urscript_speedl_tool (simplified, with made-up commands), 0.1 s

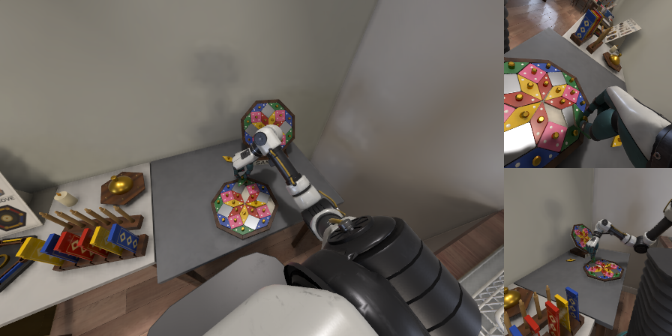R -29 572 435, -3 100 0, -97 -3 -22, 1, tips 15 35 124, 17 58 125, 7 45 63, -10 42 56, -22 42 51. Base. Camera 1435, 2 76 65, 100 -2 0

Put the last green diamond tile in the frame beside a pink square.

speedl(in_tool([0.189, -0.130, 0.001, 0.00, 0.02, -0.57]), a=5)
rq_move(255)
set_thumb([0.000, 0.000, 0.000])
set_index([0.000, 0.000, 0.000])
set_middle([0.000, 0.000, 0.000])
set_ring([0.000, 0.000, 0.000])
set_little([0.000, 0.000, 0.000])
set_base([0.000, 0.000, 0.00])
